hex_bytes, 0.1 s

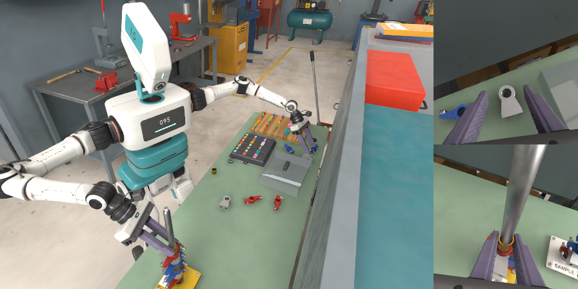R -138 700 451, 68 72 -14, -20 0 -98, 25. L 519 842 1150, 45 81 -38, -65 0 -76, 62. Base. Camera 917, 0 58 82, 100 0 0

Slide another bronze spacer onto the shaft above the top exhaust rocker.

7FD800809800800800994800800800800800800834800800800
